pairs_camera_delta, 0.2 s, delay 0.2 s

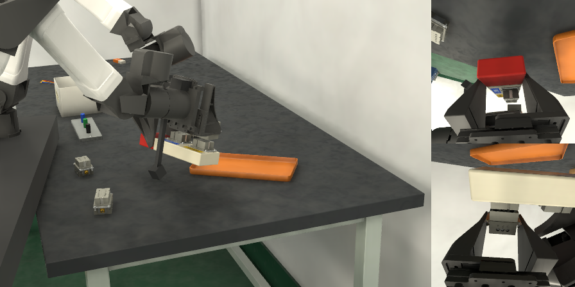R -17 -32 1314, 65 0 76, -73 -26 63, 50. L -118 -4 1387, 29 93 -23, 67 -3 74, 58. Camera 559, -3 -94 -34

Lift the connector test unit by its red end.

R: position x=-2 y=+5 z=+1 rotation rx=-0.4 ry=-0.5 rz=+1.3 grip=-10 | L: position x=+0 y=+0 z=+2 rotation rx=+0.5 ry=-0.2 rz=+0.0 grip=-10
